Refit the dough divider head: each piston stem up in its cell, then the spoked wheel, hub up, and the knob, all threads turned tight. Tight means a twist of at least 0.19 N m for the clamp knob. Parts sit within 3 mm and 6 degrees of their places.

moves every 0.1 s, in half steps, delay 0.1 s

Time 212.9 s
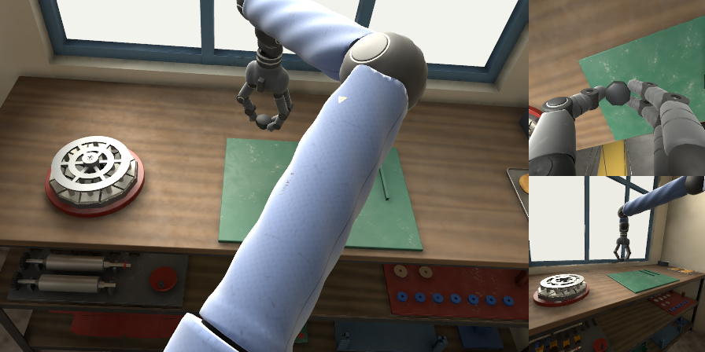C548 R511701487501600500595499470034t500471676i515527678m485528678e546587386

R370498467499454502500e454488519
R372498467499454502500
R370496467499454502500
R368498466499456502500
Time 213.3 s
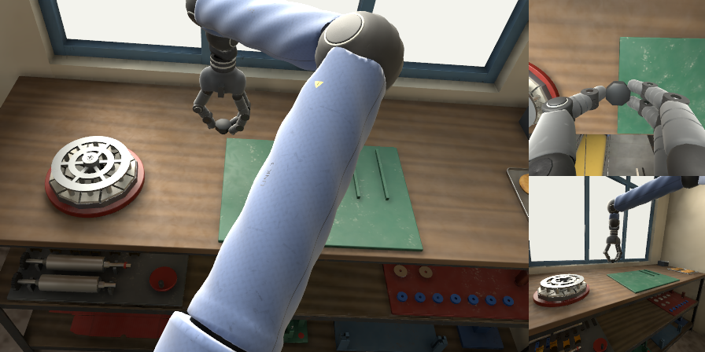C548 R484701480501600500600499503034t500471676i515527678m485528678e536583389

R370498467499456502500
R370496467499456502500
R372496465500456500500
R370496467500458500500
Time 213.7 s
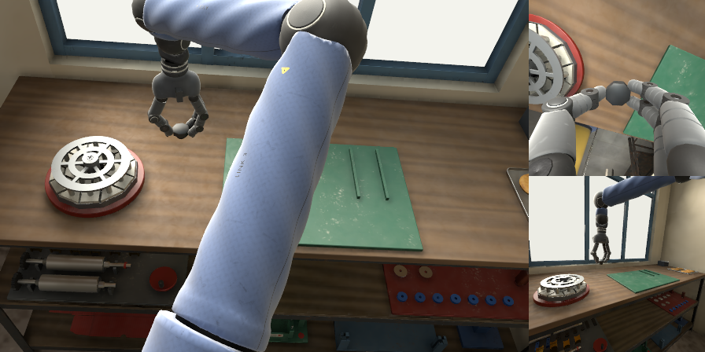C548 R457701474501600500594499535034t500471676i515527678m485528678e522580393

R370498467499460502500
R370498467499460502500e415492517
R374500466499462502500
R374500468500464500500
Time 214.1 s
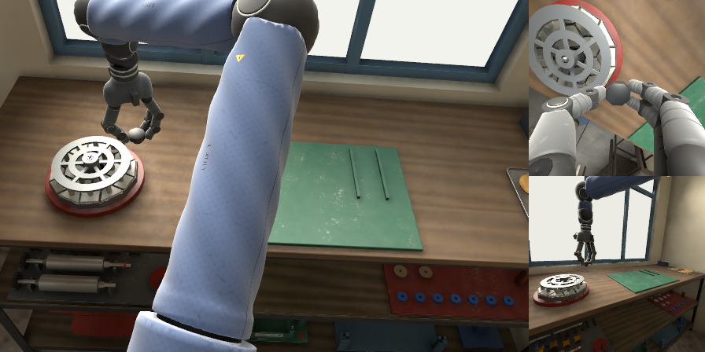C548 R430701467501600500579500561034t500471676i515527678m485528678e504577396

R386508470500468500500
R401514475499474502500
R438526482499484502500
R471532491501492503500
